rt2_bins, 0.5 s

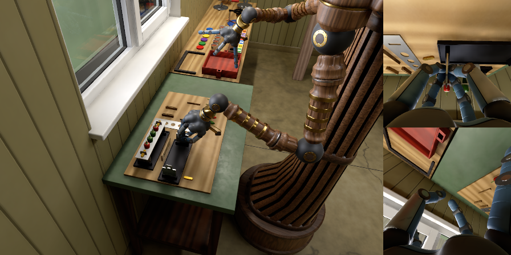R 610 -221 253, 55 2 -83, 1 100 3, 16, tips 0 -18 179, 146 0 157, 0 18 179, -146 0 157. L 569 360 80, 55 7 -83, -69 60 -40, 5, tips 0 12 178, 12 0 178, 1 -12 178, -11 1 179. Camera 186 1207 981, 27 -69 -67, -92 -39 2

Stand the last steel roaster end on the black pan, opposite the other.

0 128 128 128 128 128 128 234 128 128 128 128 128 128 128 128 128 128 128 128 129 128 119 128 128 128 255 126 136 133 141 123 138 131 118 135 116 131 137
